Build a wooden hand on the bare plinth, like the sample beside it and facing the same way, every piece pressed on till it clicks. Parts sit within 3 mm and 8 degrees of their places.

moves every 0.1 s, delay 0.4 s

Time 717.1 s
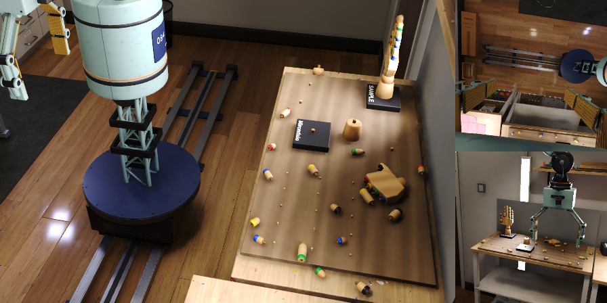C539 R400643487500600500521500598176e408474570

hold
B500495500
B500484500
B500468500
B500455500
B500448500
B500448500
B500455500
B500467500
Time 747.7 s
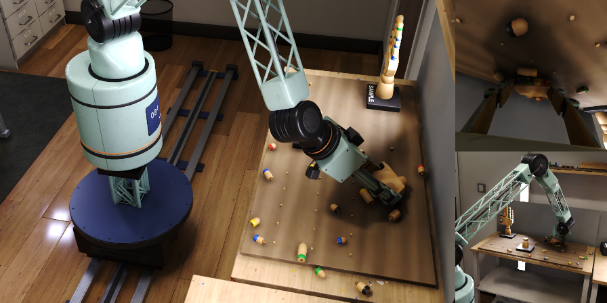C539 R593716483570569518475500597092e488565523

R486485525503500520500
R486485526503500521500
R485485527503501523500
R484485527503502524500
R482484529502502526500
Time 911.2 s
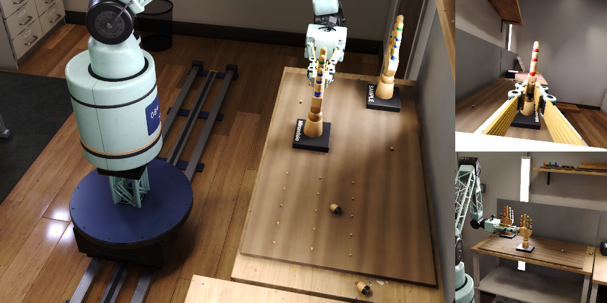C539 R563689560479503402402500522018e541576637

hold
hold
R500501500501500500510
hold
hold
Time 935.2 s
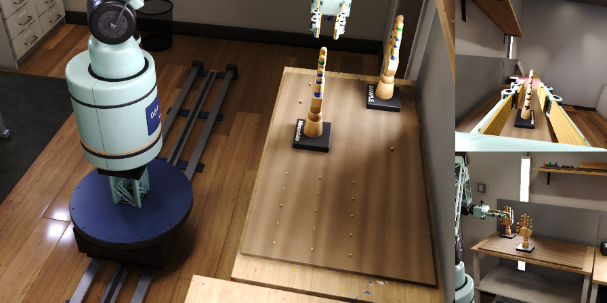C539 R568663583478504402402500522039e526560650

hold
hold
hold
hold
hold
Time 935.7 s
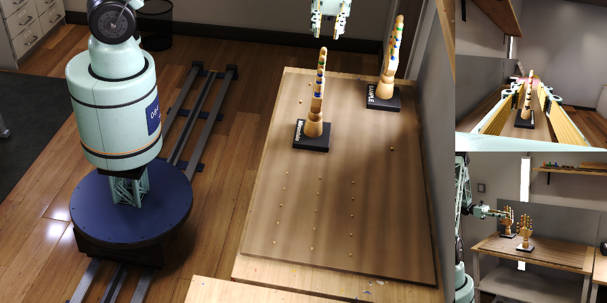C539 R568663583478504402402500522039e526560650

done
